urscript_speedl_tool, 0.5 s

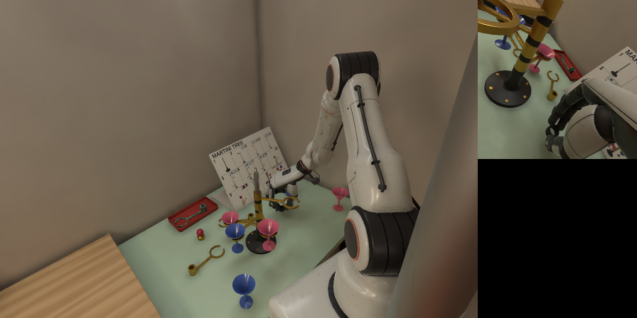R 120 715 859, -4 100 1, -98 -4 21, 19, tips 22 46 176, 33 86 178, 9 86 178, -14 57 86, -30 57 78. Base. Camera 790, -4 48 88, 100 9 0

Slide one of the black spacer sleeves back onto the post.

speedl(in_tool([0.055, 0.074, -0.204, -0.01, 0.01, -0.24]), a=5)
rq_move(248)
set_thumb([0.000, 0.000, 0.000])
set_index([0.000, 0.000, 0.000])
set_middle([0.000, 0.000, 0.000])
set_ring([0.000, 0.001, -0.007])
set_little([-0.001, 0.003, -0.009])
set_base([0.000, 0.000, 0.000])
